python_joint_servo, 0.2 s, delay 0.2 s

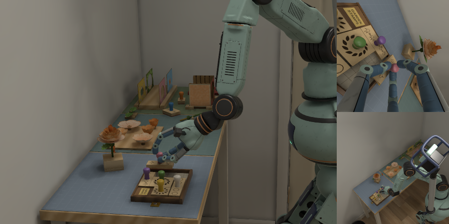R joints -50 45 114 61 -47 37, 453 355 870, 79 3 -61, 35 -84 41, 14, tips 0 -12 146, 16 10 147, -12 7 146. Torso joints 285. Base. Camera 116 1807 1502, 20 -93 -32, -98 -19 -4
arm.servo_j([-0.877, 0.787, 1.986, 1.067, -0.826, 0.648])
arm.gripper.move(0.014)
arm.move_thumb(0.000, -0.012, 0.146)
arm.move_index(0.016, 0.010, 0.147)
arm.move_middle(-0.012, 0.007, 0.146)
torso.move(0.285)
base.move(0.000, 0.000, 0.000)

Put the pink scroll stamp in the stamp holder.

arm.servo_j([-0.880, 0.808, 1.977, 1.062, -0.841, 0.656])
arm.gripper.move(0.000)
arm.move_thumb(0.001, 0.005, 0.136)
arm.move_index(-0.008, -0.006, 0.130)
arm.move_middle(0.010, -0.005, 0.131)
